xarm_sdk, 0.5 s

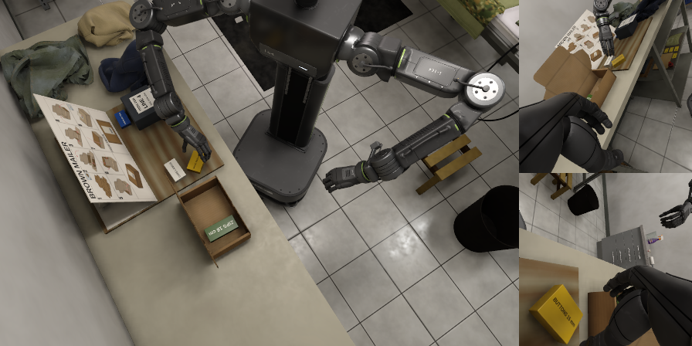R 442 -170 922, 44 9 -89, -20 98 0, 69, tips 13 -2 104, 18 80 106, 3 80 105, -11 80 103, -23 81 89. L 350 299 1037, 0 0 -100, -47 88 0, 30, tips 13 -18 104, 18 -61 106, 3 -61 105, -10 -61 102, -23 -63 92. Base. Camera 840 242 2189, -32 -14 -94, -47 88 3
right.set_servo_cartesian([442.1, -170.1, 921.9, -179.9, 26.9, -168.3])
right.set_gripper_position(731)
right.move_thumb(12.9, -1.7, 104.4)
right.move_index(17.6, 79.9, 105.7)
right.move_middle(3.3, 80.4, 105.3)
right.move_ring(-10.9, 80.3, 102.6)
right.move_little(-23.4, 81.1, 89.3)
left.set_servo_cartesian([350.1, 299.4, 1036.5, -179.8, -0.2, -151.9])
left.set_gripper_position(321)
left.move_thumb(12.9, -17.8, 104.4)
left.move_index(17.9, -60.8, 105.6)
left.move_middle(3.1, -60.9, 105.0)
left.move_ring(-10.4, -60.8, 102.2)
left.move_little(-23.1, -62.9, 91.8)
base.move(0.0, 0.0, 0.0)

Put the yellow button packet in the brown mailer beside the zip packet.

right.set_servo_cartesian([444.2, -170.3, 871.4, -179.9, 26.9, -168.3])
right.set_gripper_position(695)
right.move_thumb(12.9, 1.8, 104.9)
right.move_index(17.6, 79.0, 105.7)
right.move_middle(3.4, 79.5, 105.3)
right.move_ring(-10.9, 78.9, 102.6)
right.move_little(-23.4, 80.1, 89.3)
left.set_servo_cartesian([350.5, 299.5, 1036.4, -179.8, -0.2, -151.9])
left.set_gripper_position(317)
left.move_thumb(13.0, -17.7, 104.4)
left.move_index(17.9, -60.1, 105.6)
left.move_ring(-10.4, -60.7, 102.2)
left.move_little(-22.8, -63.2, 91.8)
base.move(0.1, -0.1, 0.0)
